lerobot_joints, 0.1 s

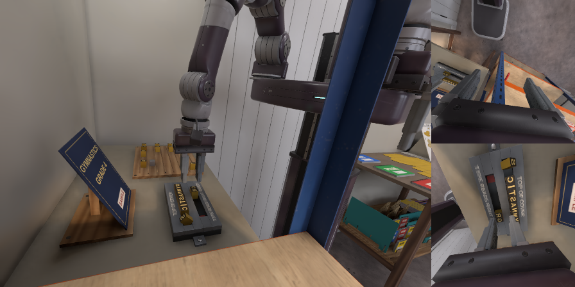R joints -16 42 44 77 0 18 125, 427 -79 926, -1 0 -100, 95 -32 -1, 28. L joints 5 4 20 142 0 14 -5, 268 209 1111, 0 0 -100, 0 100 0, 94. Torso joints 877. Base. Camera 672 307 1166, -60 -74 -30, -79 60 11
{"right_j1.pos": -16.5, "right_j2.pos": 41.8, "right_j3.pos": 43.7, "right_j4.pos": 76.5, "right_j5.pos": 0.4, "right_j6.pos": 18.3, "right_j7.pos": 124.5, "right_grip.pos": 30, "left_j1.pos": 5.3, "left_j2.pos": 4.5, "left_j3.pos": 19.6, "left_j4.pos": 142.0, "left_j5.pos": -0.1, "left_j6.pos": 13.7, "left_j7.pos": -5.2, "left_grip.pos": 100, "t1.pos": 876.7, "forward.pos": 0.0, "left.pos": 0.0, "turn_left.pos": 0.0}

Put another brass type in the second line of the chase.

{"right_j1.pos": -10.0, "right_j2.pos": 42.0, "right_j3.pos": 43.4, "right_j4.pos": 76.4, "right_j5.pos": 0.2, "right_j6.pos": 18.6, "right_j7.pos": 119.2, "right_grip.pos": 30, "left_j1.pos": 5.2, "left_j2.pos": 4.5, "left_j3.pos": 19.5, "left_j4.pos": 142.0, "left_j5.pos": -0.2, "left_j6.pos": 13.7, "left_j7.pos": -5.0, "left_grip.pos": 100, "t1.pos": 876.6, "forward.pos": 0.0, "left.pos": 0.0, "turn_left.pos": 0.0}
